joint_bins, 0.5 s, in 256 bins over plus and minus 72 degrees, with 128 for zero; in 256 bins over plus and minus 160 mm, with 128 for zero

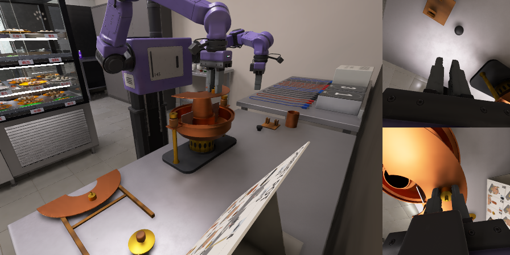R joints 152 -5 24 88 13 -76 -46, 512 -66 295, 0 0 -100, 100 9 0, 21. L joints 146 73 37 118 71 103 32, 430 341 222, 1 0 -100, 46 -89 0, 14. Torso joints 725. Base. Camera 970 -562 455, -70 59 -41, 65 76 -2

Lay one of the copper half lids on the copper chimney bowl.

123 123 129 129 125 137 128 0 128 128 128 128 128 128 128 39 128 128 128 128
